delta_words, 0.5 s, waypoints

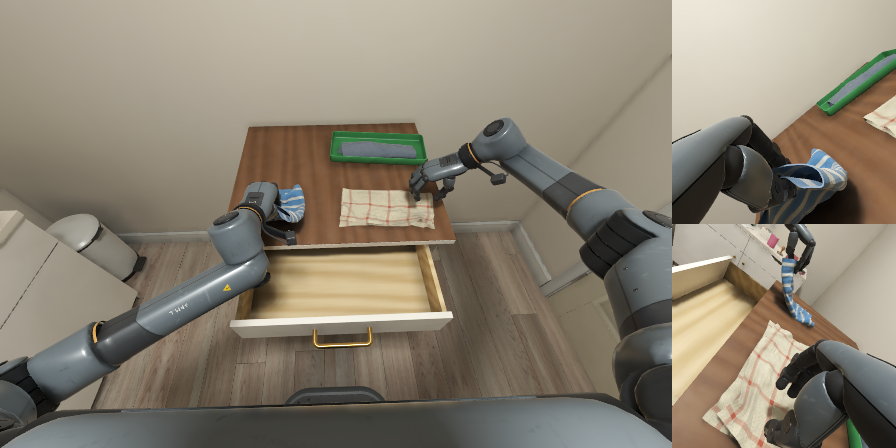R 256 568 510, -4 100 2, -99 -4 11, 36, tips 17 20 123, 26 73 124, 6 73 124, -15 73 121. L -151 519 426, 0 92 40, -2 40 -92, 0, tips 15 -38 124, 24 -50 125, 6 -49 126, -13 -48 121. Base. Head -2 54. Camera 1440, 0 81 59, 100 0 0

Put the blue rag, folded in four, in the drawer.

R right 0 close 1t500500500i500501500m500500500r500499500 L left 3 up 155 away 24 tipnear 19 cw 27 tipleft 5t503478492i499513494m500508496r500500500 B500500500 E499500
